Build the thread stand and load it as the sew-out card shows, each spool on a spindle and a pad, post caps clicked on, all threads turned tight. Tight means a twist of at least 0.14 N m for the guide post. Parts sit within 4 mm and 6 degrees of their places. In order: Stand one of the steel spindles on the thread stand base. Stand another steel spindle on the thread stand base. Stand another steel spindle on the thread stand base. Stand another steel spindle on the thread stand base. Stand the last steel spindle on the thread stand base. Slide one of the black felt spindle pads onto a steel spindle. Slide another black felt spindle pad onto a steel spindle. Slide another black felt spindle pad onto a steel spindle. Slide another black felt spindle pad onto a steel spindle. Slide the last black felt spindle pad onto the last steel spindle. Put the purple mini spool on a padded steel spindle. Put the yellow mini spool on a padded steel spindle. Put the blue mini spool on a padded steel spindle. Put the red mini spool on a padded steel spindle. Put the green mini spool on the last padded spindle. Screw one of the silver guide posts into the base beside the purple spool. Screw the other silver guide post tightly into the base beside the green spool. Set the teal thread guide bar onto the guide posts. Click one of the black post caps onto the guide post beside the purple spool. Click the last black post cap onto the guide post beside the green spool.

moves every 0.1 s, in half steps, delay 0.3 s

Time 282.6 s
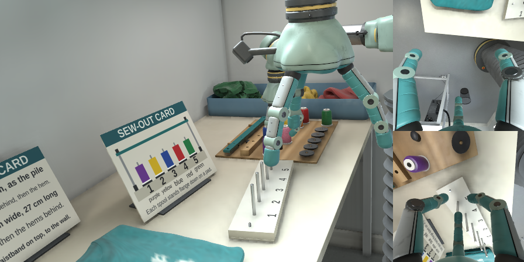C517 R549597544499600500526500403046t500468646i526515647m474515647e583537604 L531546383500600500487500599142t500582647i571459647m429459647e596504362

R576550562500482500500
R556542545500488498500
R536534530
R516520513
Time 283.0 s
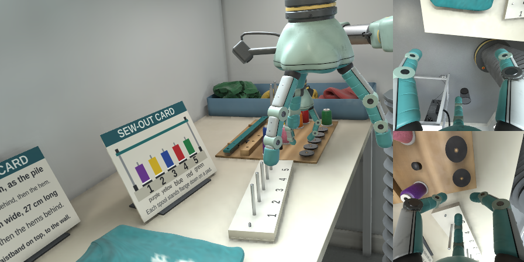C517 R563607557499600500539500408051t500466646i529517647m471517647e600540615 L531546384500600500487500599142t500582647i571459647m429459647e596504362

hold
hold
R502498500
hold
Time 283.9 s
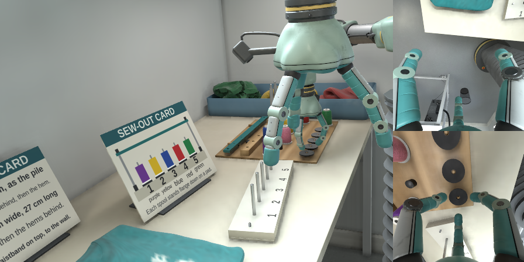C517 R569613562500600500542500409051t500466646i529517647m471517647e609541618 L531546384500600500487500599142t500582647i571459647m429459647e596504362

R502532500
R502526500
R502516500
hold
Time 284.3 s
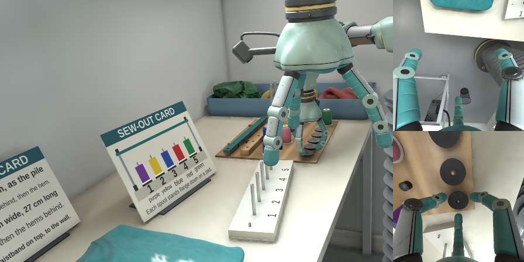C517 R569618562500600500543500410051t500466646i529517647m471517647e608542618 L531546384500600500487500599142t500582647i571459647m429459647e596504362

hold
hold
Rt500503500i496498500m504498500
Rt500504500
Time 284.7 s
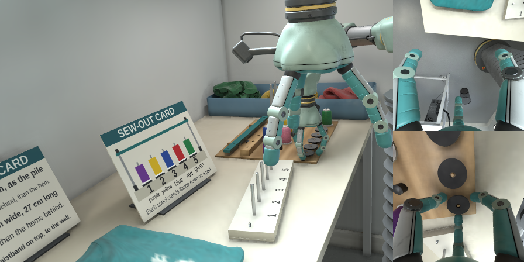C517 R569621562500600500543500410051t500466646i529517647m471517647e608543618 L531546384500600500487500599142t500582647i571459647m429459647e596504362

Ri496498500m504498500
Rt500504501i496498500m504498500
Ri496497500m504498500
Rt500504500i496497500m504497500
Rt500502499i497498499m503498499
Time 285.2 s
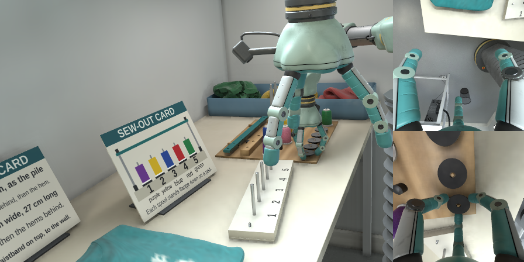C517 R569621562500600500543500410043t500470646i526515647m474515647e608543618 L531546384500600500487500599142t500582647i571459647m429459647e596504362

Rt500505498i493496497m507496497
hold
Rt500505498
hold
hold
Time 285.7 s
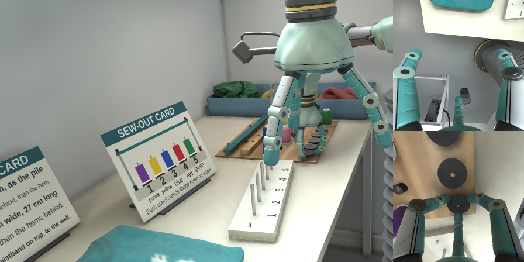C517 R569621562500600500543500410040t500472647i524514647m476514647e608543618 L531546384500600500487500599142t500582647i571459647m429459647e596504362

R502496498
R499482494
R494466483
R483454453
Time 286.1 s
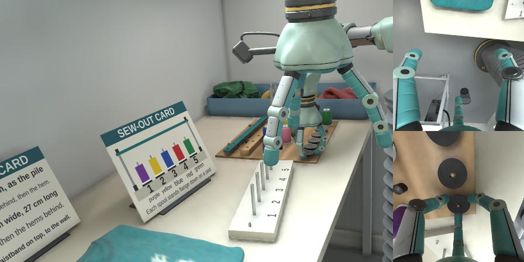C517 R569621562500600500543500410039t500472646i524514647m476513646e608543618 L531546384500600500487500599142t500582647i571459647m429459647e596504362

R469450419e413502459
R459452391e384506438
R453454380e372502423
R452456376e372500408
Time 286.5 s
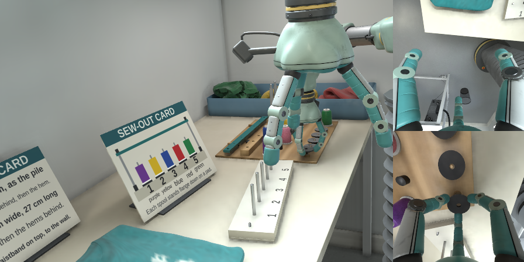C517 R567616558500600500543500410039t500472646i524514647m476513646e606543617 L531546384500600500487500599142t500582647i571459647m429459647e596504362

R452456374
R450454375
R447454377
R443454380
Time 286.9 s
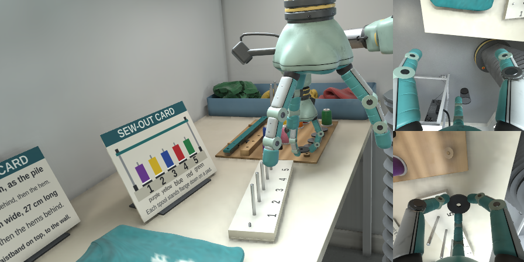C517 R559609538500600500543500410039t500472646i524514647m476513646e586543605 L531547383500600500487500599142t500582647i571459647m429459647e596504362

R439456382
R434456383
R430456387
R427454388m507498498
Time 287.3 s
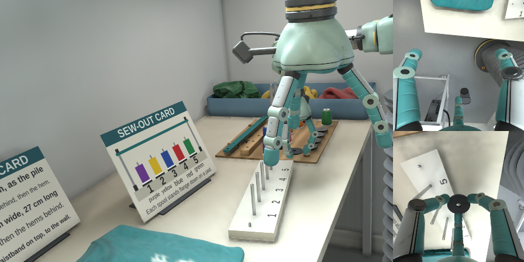C517 R549601517500600500543500410039t500472646i524514647m476513646e568542587 L531546383500600500487500599142t500582647i571459647m429459647e596504362

R423456392
R423456394
R420456395
R424458400
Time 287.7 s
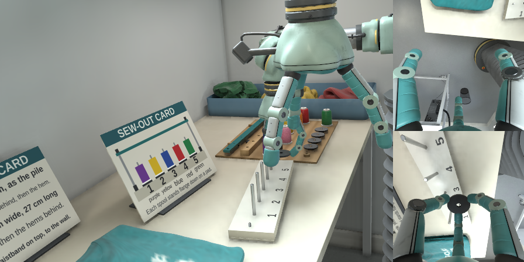C517 R537594497500600500543500410039t500472646i524514647m476514646e556537567 L531546383500600500487500599142t500582647i571459647m429459647e596504362

R430464409
R448478430
R464494454
R483502479
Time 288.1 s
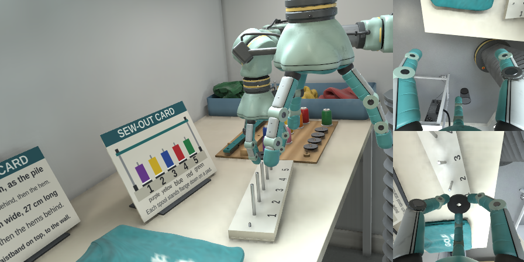C517 R523587479500600500543500410039t500472646i524514647m477514646e550531546 L531546383500600500487500599142t500582647i571459647m429459647e597504362

R493502493
hold
hold
hold
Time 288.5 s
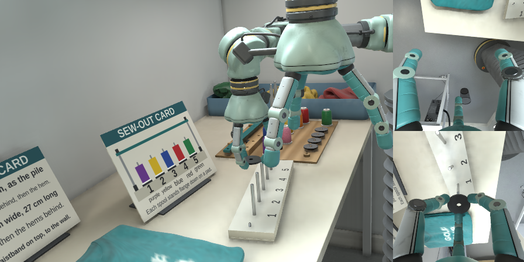C517 R517586471500600500543500410039t500472646i524514647m477514646e550529534 L531547383500600500487500599142t500582647i571459647m429459647e597504362

R502516502
R502536502
R501554504
R502558502
R502550502
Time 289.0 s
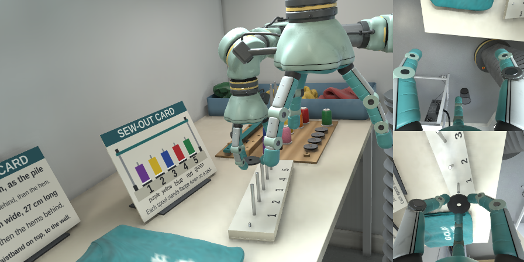C517 R517586470500600500543500410039t500472646i524514647m477514646e550530533 L531546383500600500487500599142t500582647i571459647m429459647e597504362

R502538502
R502526502
R502522502
R504524503
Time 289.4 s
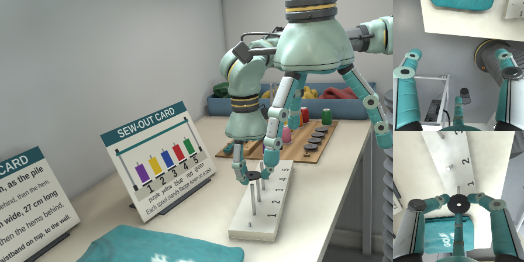C517 R517596470500600500543500410039t500472646i524514647m477514646e549536533 L531546383500600500487500599142t500582647i571459647m429459647e597504362

R504532503
R504546503i492496497m505497498
R502560502
R502564502
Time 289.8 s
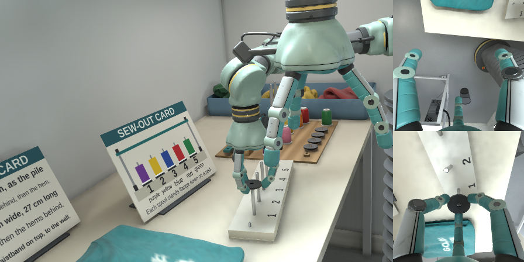C517 R516601470500600500543500410039t500472646i524514647m477514646e549539533 L531546383500600500487500599142t500582647i571459647m429459647e597504362

R502558502
R502544502
R502530502
hold
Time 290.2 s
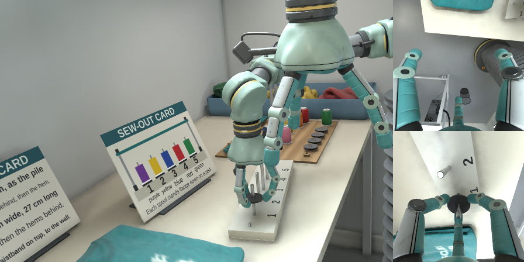C517 R517610470500600500543500410039t500472646i524514646m476514646e550545533 L531546383500600500487500599142t500582647i571459647m429459647e597504362

R504504503
hold
hold
hold
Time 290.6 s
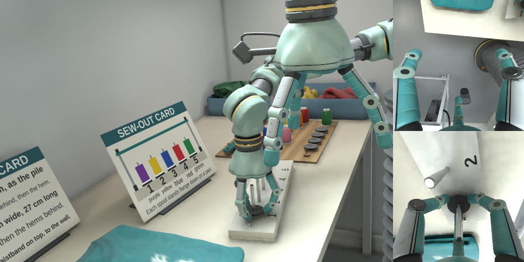C517 R516617470500600500543500410039t500472646i524514646m476514646e551549532 L531546383500600500487500599142t500582647i571459647m429459647e597504362

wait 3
R503498505
hold
hold
R502498502
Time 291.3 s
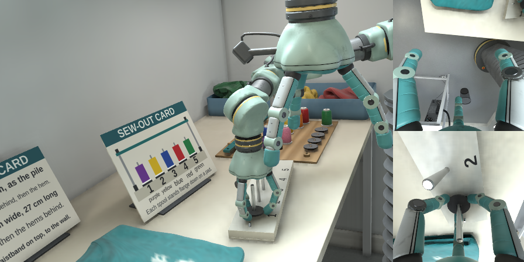C517 R517617470500600500543500410039t500472646i524514646m476514646e551550532 L531546383500600500487500599142t500582647i571459647m429459647e597504362

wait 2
R502496502t500502499i497498499m503499499
R502490502t500501500i499500500m500500501
R502476502t500499500i501501500m499501500
R502456502t500497500i502501500m498501500
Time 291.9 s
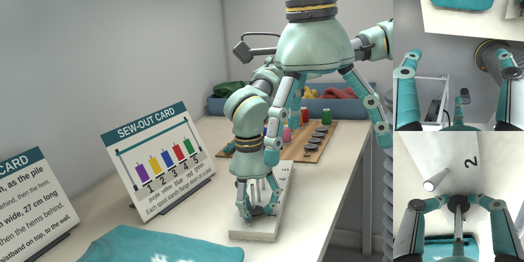C517 R517617471500600500543500410039t500472646i524514646m476514646e551550532 L531546383500600500487500599142t500582647i571459647m429459647e597504362

R504426503t500496500i503502500m497502500
R505400505t500496500i503502500m497502500
R515390518i503501500m497502500
R531400539500502500500
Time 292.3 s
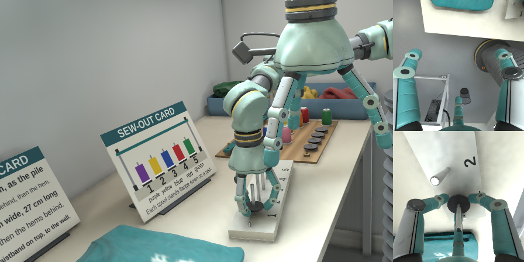C517 R517614471500600500543500410043t500470646i525515647m474515647e550548533 L531547383500600500487500599142t500582647i571459647m429459647e597504362

R551434568
R567470593500504498500
R579498607500504498500
R583510611500506498500
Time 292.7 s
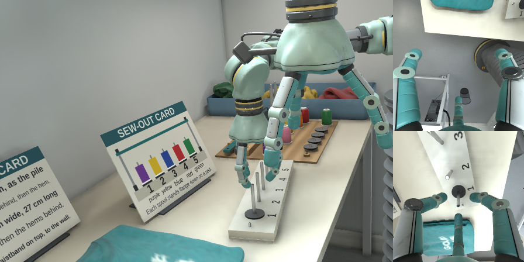C517 R519596474499600500543500410050t500467646i529517647m471517647e549537537 L531546383500600500487500599142t500582647i571459647m429459647e597504362

R583516611500506500500
R581516611500506500500
R580518613500506498500
R578516615500506498500
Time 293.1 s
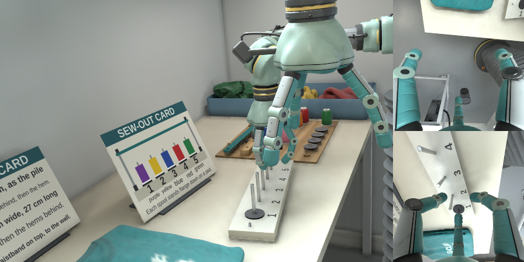C517 R532595492499600500540500408051t500467646i529517647m471517647e553536557 L531546383500600500487500599142t500582647i571459647m429459647e597504362

R574516616500508498500
R572516618
R570516617500506498500
R567514619500506498500
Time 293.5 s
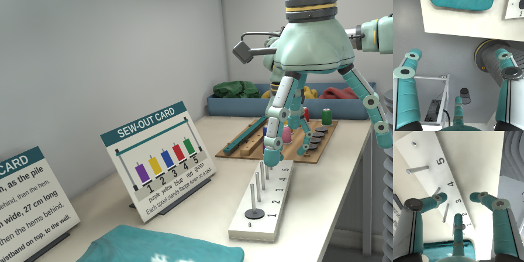C517 R545598511499600500537500407051t500467646i529517647m471517647e561539577 L531546383500600500487500599142t500582647i571459647m429459647e597504362

R563516620500508498500
R559514622502508500500
R557516624502506500500
R556516626502506500500
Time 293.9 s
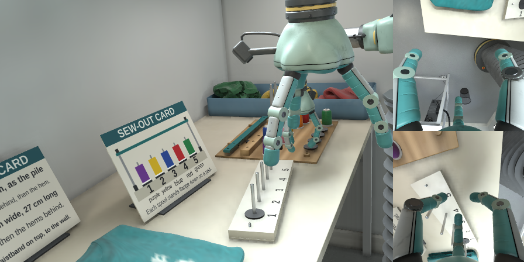C517 R555601528499600499534500406051t500467646i529517647m471517647e575541596 L531546383500600500487500599142t500582647i571459647m429459647e596504362

R554516625500506500500
R555516623
R552522617500504500500
R545528604500504498500
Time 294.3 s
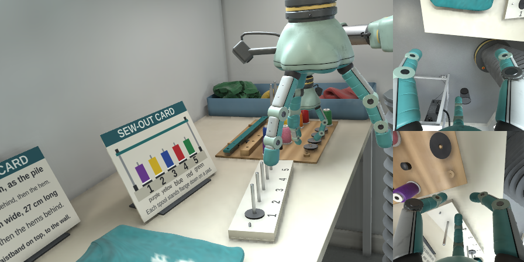C517 R566604552499600500529500404051t500467646i529517647m471517647e597540613 L531546384500600500487500599142t500582647i571459647m429459647e596504362

R534534574
R520532543502502500500
R510522518
R503510507
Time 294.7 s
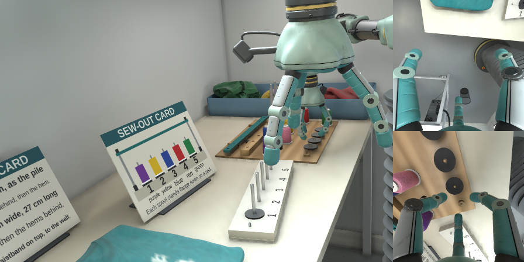C517 R574609572500600499527499404051t500467646i529517647m471517647e620537622 L531546384500600500487500599142t500582647i571459647m429459647e596504362

hold
hold
hold
hold
